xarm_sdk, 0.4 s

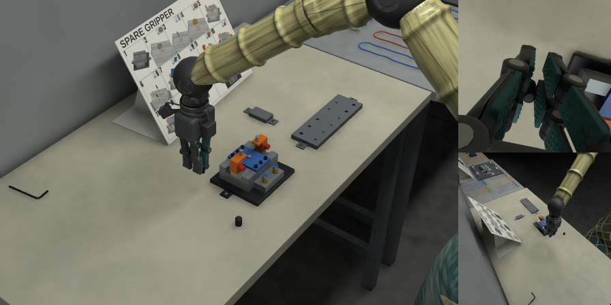R 854 -49 112, 0 0 -100, 19 -98 0, 11. Base. Camera -152 729 1164, 59 -51 -63, -66 -75 0
arm.set_servo_cartesian([853.6, -49.4, 112.1, -179.9, -0.3, 11.2])
arm.set_gripper_position(86)
base.move(0.0, 0.0, 0.0)

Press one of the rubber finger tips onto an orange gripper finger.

arm.set_servo_cartesian([844.2, -143.5, 141.6, -180.1, 0.0, 11.1])
arm.set_gripper_position(0)
base.move(-0.1, 0.0, 0.0)
